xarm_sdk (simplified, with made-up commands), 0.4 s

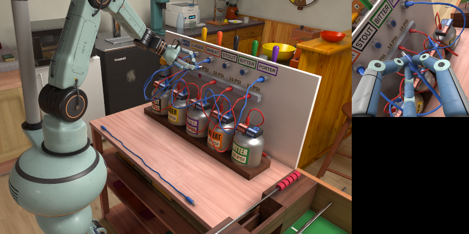R 582 1 408, 68 -56 -48, -64 -12 -76, 10, tips 0 -12 144, 13 4 145, -13 4 145. Base. Camera -305 -945 844, 57 67 -47, 78 -63 3
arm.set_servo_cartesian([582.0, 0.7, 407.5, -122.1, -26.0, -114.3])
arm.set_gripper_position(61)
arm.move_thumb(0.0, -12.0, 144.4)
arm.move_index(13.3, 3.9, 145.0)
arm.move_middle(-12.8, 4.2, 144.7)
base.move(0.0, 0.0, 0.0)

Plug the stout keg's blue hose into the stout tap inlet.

arm.set_servo_cartesian([676.1, -8.8, 400.9, -126.1, -29.6, -95.4])
arm.set_gripper_position(0)
arm.move_thumb(0.0, -5.0, 140.6)
arm.move_index(-6.7, -1.1, 134.0)
arm.move_middle(7.1, -1.0, 133.7)
base.move(-0.1, 0.0, 0.0)
